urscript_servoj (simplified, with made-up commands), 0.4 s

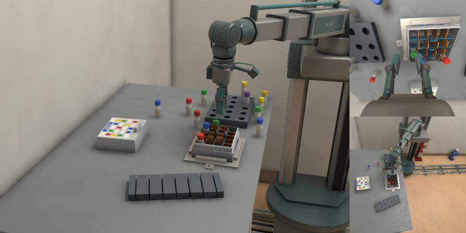R joints 32 95 129 133 0 -95 -121, 657 -386 117, 0 0 -100, 100 -3 0, 36. Torso joints 642. Base. Camera 1866 -237 635, -88 -22 -41, -24 97 0
servoj([0.5660, 1.6584, 0.129, 0.133, -0.0004, -1.6611, -2.1074])
rq_move(159)
set_torso([0.642])
set_base([0.000, 0.000, 0.0000])

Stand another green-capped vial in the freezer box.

servoj([0.5531, 1.6875, 0.063, 0.066, -0.0003, -1.6900, -2.0945])
